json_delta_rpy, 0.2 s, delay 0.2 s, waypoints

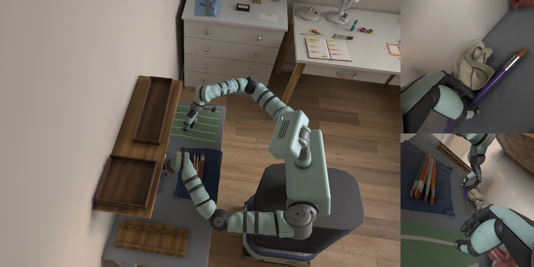R 631 -221 868, 4 5 -100, 59 81 7, 16, tips 13 25 104, 18 53 105, 4 54 106. L 726 24 822, 0 0 -100, -100 0 0, 16, tips 13 -25 105, 18 -53 106, 3 -54 106. Base. Camera 523 629 2111, 3 -55 -83, -99 -12 4

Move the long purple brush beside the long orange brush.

{"right": {"position": {"x": -0.1, "y": -0.2, "z": 0.0}, "thumb": {"thumb_x": 0.1, "thumb_y": 0.1, "thumb_z": 0.0}, "index": {"index_x": 0.0, "index_y": -0.2, "index_z": -0.1}, "middle": {"middle_x": 0.0, "middle_y": -0.1, "middle_z": 0.0}}, "left": {"position": {"x": -5.3, "y": -10.7, "z": -5.2}, "rotation": {"roll": -0.1, "pitch": -0.5, "yaw": 0.0}, "grip": 0.19, "thumb": {"thumb_x": -0.6, "thumb_y": -0.1, "thumb_z": 0.0}, "index": {"index_x": 0.0, "index_y": 0.0, "index_z": -1.0}, "middle": {"middle_x": 0.0, "middle_y": 0.3, "middle_z": 0.0}}, "base": {"forward": -0.4, "left": 0.4, "turn_left": 0.0}}
